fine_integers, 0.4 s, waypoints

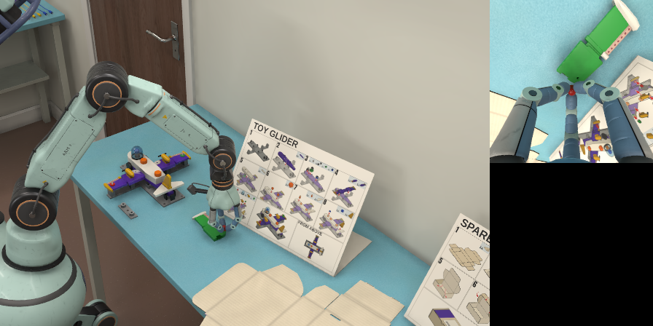R 404 -225 44, 0 -1 -100, 99 15 0, 8, tips 0 -11 146, 11 6 146, -10 6 146. Base. Camera -445 -1431 1300, 50 65 -57, 80 -61 0
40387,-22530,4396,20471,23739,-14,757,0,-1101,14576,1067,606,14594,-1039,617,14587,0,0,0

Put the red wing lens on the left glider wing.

33945,-7624,6116,15897,27138,-82,0,0,-109,14031,-192,-155,13859,235,-24,13884,2,-3,0
